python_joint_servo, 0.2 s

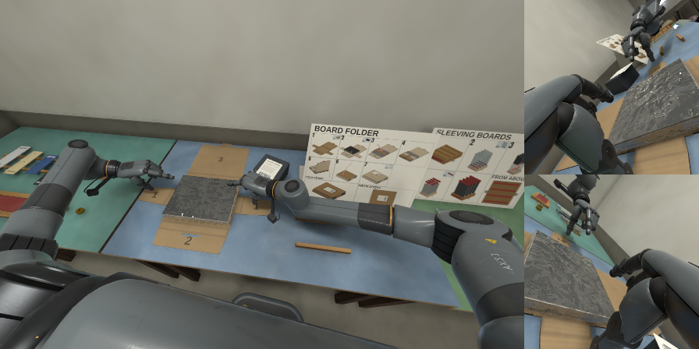R joints 56 37 -89 96 -31 -6 95, 471 162 880, 17 46 -87, 31 81 49, 71, tips 16 -13 122, 29 105 124, 6 44 75, -13 40 67. L joints 2 60 11 64 125 -91 -93, 453 494 876, 22 -46 -86, -36 78 -51, 71, tips 17 13 122, 29 -105 124, 6 -44 75, -13 -40 67. Torso joints 671. Base. Head 12 50. Camera 125 16 1421, 63 13 -77, 21 -98 0
right.servo_j([0.971, 0.647, -1.550, 1.667, -0.545, -0.107, 1.656])
right.gripper.move(0.071)
right.move_thumb(0.016, -0.013, 0.122)
right.move_index(0.029, 0.105, 0.124)
right.move_middle(0.006, 0.044, 0.075)
right.move_ring(-0.013, 0.040, 0.067)
left.servo_j([0.041, 1.045, 0.190, 1.121, 2.182, -1.588, -1.618])
left.gripper.move(0.071)
left.move_thumb(0.017, 0.013, 0.122)
left.move_index(0.029, -0.105, 0.124)
left.move_middle(0.006, -0.044, 0.075)
left.move_ring(-0.013, -0.040, 0.067)
torso.move(0.671)
base.move(0.000, 0.000, 0.000)
head.move(0.210, 0.874)

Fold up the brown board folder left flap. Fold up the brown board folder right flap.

right.servo_j([1.043, 0.674, -1.636, 1.726, -0.523, -0.232, 1.759])
right.gripper.move(0.062)
right.move_thumb(0.016, -0.005, 0.124)
right.move_index(0.028, 0.097, 0.125)
left.servo_j([-0.021, 1.083, 0.182, 1.164, 2.221, -1.497, -1.566])
left.gripper.move(0.053)
left.move_thumb(0.017, -0.002, 0.123)
left.move_index(0.027, -0.092, 0.125)
left.move_ring(-0.013, -0.040, 0.068)
torso.move(0.669)
head.move(0.208, 0.873)
